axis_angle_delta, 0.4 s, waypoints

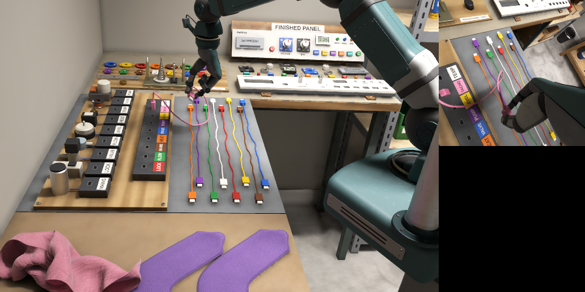R 640 220 141, 8 59 -80, -13 -79 -59, 6, tips 15 32 124, 15 62 125, 7 45 64. Base. Camera -341 775 608, 72 -48 -49, -53 -85 6

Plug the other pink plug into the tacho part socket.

position: 8.4 -5.2 0.3; rotation: 0.18 -0.96 0.21 14.8; gripper: 0.0; thumb: 0.1 1.3 -0.4; index: 0.2 -1.3 -0.4; middle: 0.0 0.0 0.0
base: 0.0 0.0 0.0
